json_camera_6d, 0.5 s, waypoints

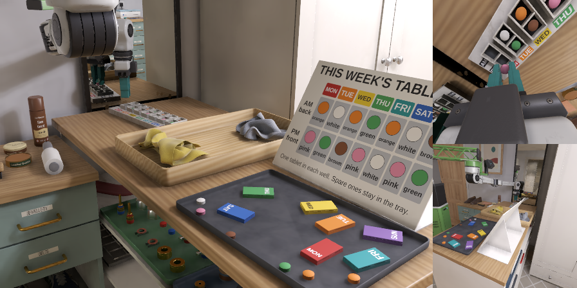R -328 -183 1627, 0 94 34, 4 34 -94, 17. Base. Camera 464, 0 -94 -34
{"arm": {"position": [-0.328, -0.183, 1.627], "rotation": [0.999, -0.014, 0.033, 0.036, 0.337, -0.941], "gripper": 0.017}, "base": [0.000, 0.000, 0.000]}

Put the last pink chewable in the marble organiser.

{"arm": {"position": [-0.329, -0.165, 1.640], "rotation": [0.999, -0.010, 0.034, 0.035, 0.344, -0.938], "gripper": 0.000}, "base": [0.000, 0.000, 0.000]}
